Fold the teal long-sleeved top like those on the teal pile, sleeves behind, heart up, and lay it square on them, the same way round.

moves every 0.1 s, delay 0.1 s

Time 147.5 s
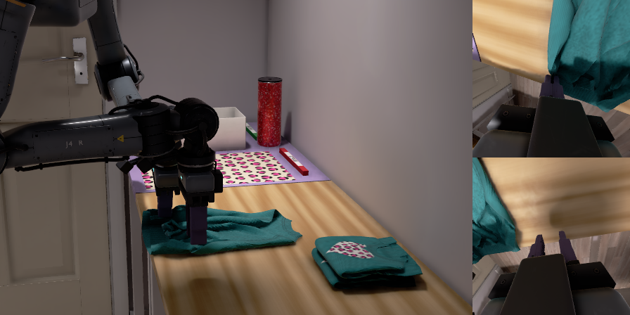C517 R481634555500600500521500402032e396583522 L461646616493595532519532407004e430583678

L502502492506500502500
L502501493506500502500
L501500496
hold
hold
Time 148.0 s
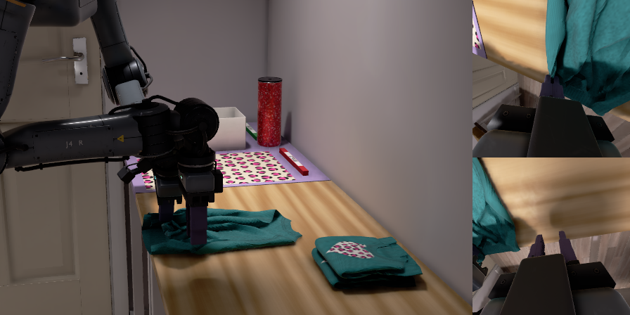C517 R481634555500600500521500402032e396583522 L462646612491591541518542411004e435584670

hold
hold
L500503498499500499500
L499506497498500499500
L498507496497500499500
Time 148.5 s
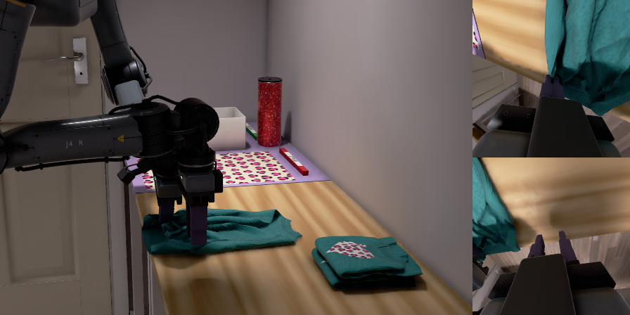C517 R481634555500600500521500402032e396583522 L462647612492591540518541411004e435584670

L499506496497500499518
L500503498498500500500
hold
L500500500
hold
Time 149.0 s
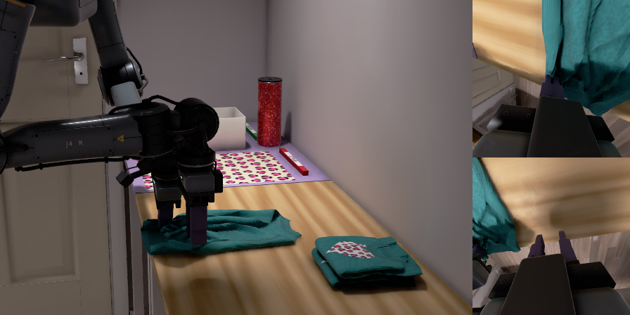C517 R481634555500600500521500402032e396583522 L462649610492593537518537409005e432585670

hold
hold
hold
hold
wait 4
L500493498497500499500
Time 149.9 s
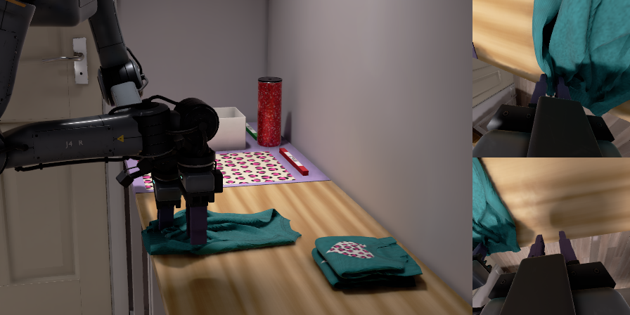C517 R481634555500600500521500402032e396583522 L462649610492593537518538409022e432585670

L501485495495500499500
L501482495495500499500
L502483496494500499503
R501499503 L503485506494500498500
R502497506 L504486516493500498505
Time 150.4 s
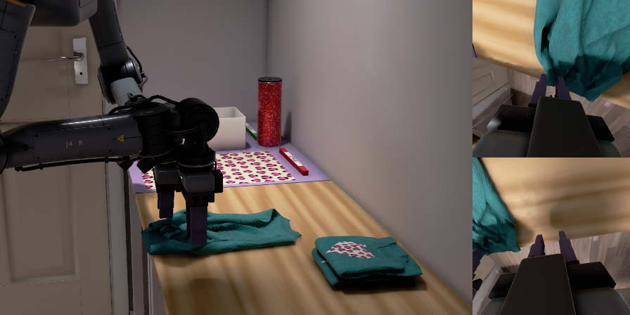C517 R481634555500600500521500402032e396583522 L463641609494596527519528406022e432584673

R503497507 L505487521493500499500
R503497507 L505487520493500499506
R503497506 L505487519493500498500
R503497506 L505487520493500498500
R503498507 L505487520493500499500
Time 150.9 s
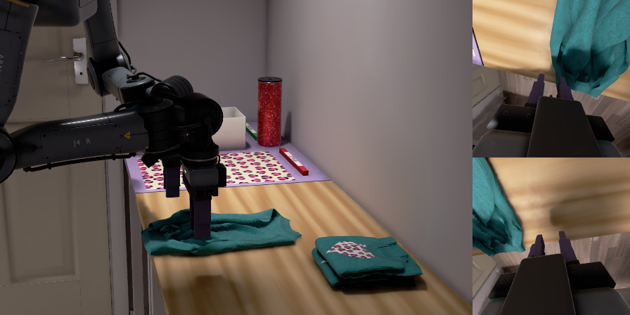C517 R483633558500600500521500402032e399584522 L466633620497599514520514403029e424582686

R503497507 L504488520494500499500
R503495512 L505491522495500499500e482496510
R503493518 L506495524496500499500
R504493520 L507497524497500499500
R504493520 L506497523498500499500
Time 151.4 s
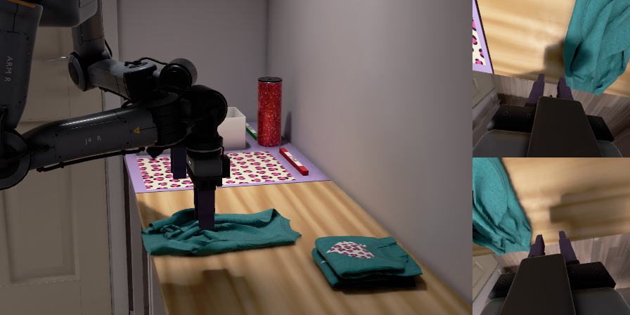C517 R485630565500600500521500402032e404585523 L469628632499600503520504402029e412580691

R503492520 L506496524498500499500
R502493519 L506496523498499499500
R502496511 L504498514
L501500504500500500500
R500500500
